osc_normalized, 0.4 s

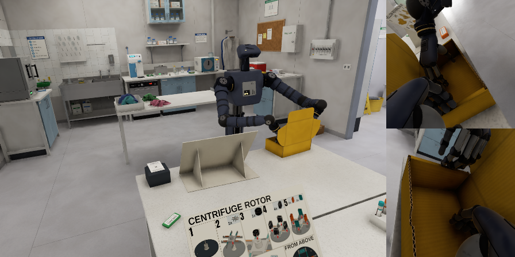R 563 -2 31, -6 4 -100, 56 83 0, 83, tips 15 -2 125, 21 96 125, 4 96 125, -13 97 121, -27 95 107. L 556 173 95, -7 -2 -100, -11 99 -1, 28, tips 15 -25 124, 21 -68 125, 4 -68 125, -13 -69 122, -28 -71 109. Base. Camera 1778 -1068 726, -89 31 -34, 34 94 -5

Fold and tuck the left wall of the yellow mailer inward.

[0.000, 0.000, 0.000, 0.000, 0.000, 0.000, -0.73, 0.000, 0.000, 0.000, 0.000, 0.000, 0.000, 0.000, 0.000, 0.000, 0.000, 0.000, 0.000, 0.000, 0.000, 0.000, 0.003, 0.000, -0.119, 0.011, -0.004, 0.001, 0.39, 0.000, 0.000, 0.000, 0.000, -0.007, 0.002, 0.001, -0.006, 0.003, 0.000, 0.000, 0.000, 0.000, 0.000, 0.000, 0.000, 0.000, 0.000]
